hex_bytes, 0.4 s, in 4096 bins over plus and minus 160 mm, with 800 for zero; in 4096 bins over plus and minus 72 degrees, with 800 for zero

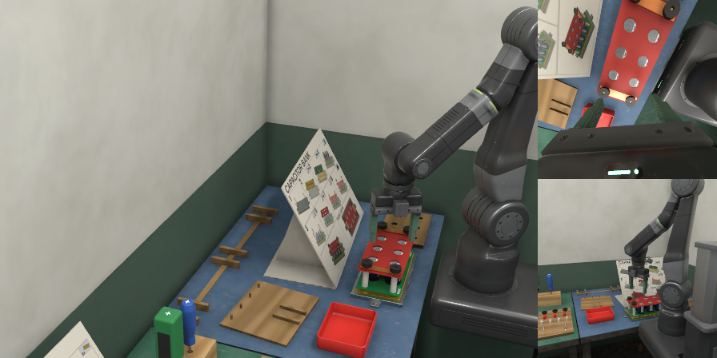R 311 823 1404, 0 100 0, 99 0 11, 85. Base. Camera 1766, 1 43 90, 100 -2 0

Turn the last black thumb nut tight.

9167D97357FE8047A4000800800800
